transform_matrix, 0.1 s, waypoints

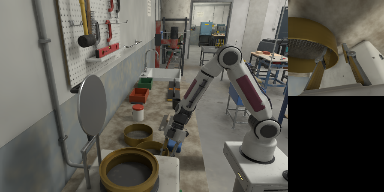R 506 40 862, 35 39 -85, -73 69 1, 36. Camera 594 842 1540, 2 -93 -37, -100 -2 0
matrix: -0.586 -0.728 0.355 0.506 -0.616 0.685 0.389 0.040 -0.526 0.009 -0.850 0.862; gripper: 0.036

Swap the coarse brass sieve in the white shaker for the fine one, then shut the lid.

matrix: -0.584 -0.729 0.358 0.507 -0.620 0.685 0.382 0.039 -0.524 0.001 -0.852 0.892
